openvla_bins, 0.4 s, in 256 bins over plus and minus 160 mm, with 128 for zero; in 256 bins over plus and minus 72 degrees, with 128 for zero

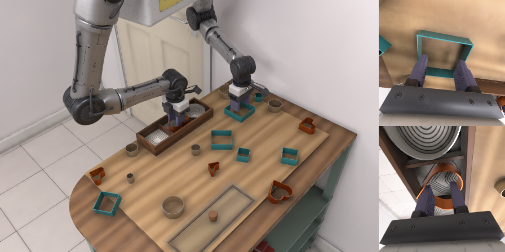R -49 -27 1331, 2 74 67, 71 45 -53, 32. L 204 -90 1402, 3 75 66, -70 49 -52, 53. Base. Camera 928, -3 -75 -66

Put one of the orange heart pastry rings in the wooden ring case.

128 138 137 128 128 128 60 128 138 136 128 128 128 186 128 128 128
